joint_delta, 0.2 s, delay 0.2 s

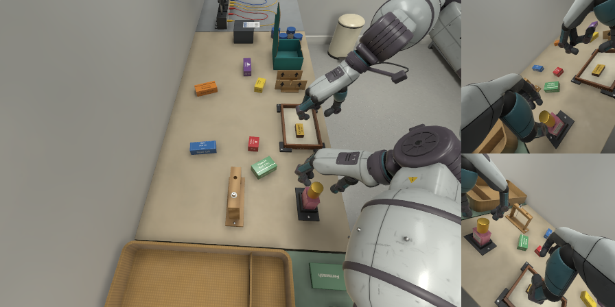R joints 148 70 -91 137 -96 69 -138, 579 -185 175, 0 0 -100, 88 48 0, 29, tips 24 25 135, 25 93 137, 9 54 93. L joints 134 42 -75 142 71 -98 89, 534 36 163, -1 0 -100, -99 14 1, 47, tips 22 -23 153, 34 -90 155, 10 -91 155. Torso joints 254. Base. Camera 655 352 696, 21 -52 -83, -94 -33 -4

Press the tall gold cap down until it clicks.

R499500499500499499500502t500498500i499500500m500500501 L551580573477609496408504t500502499i500496500m499497500 B500500500
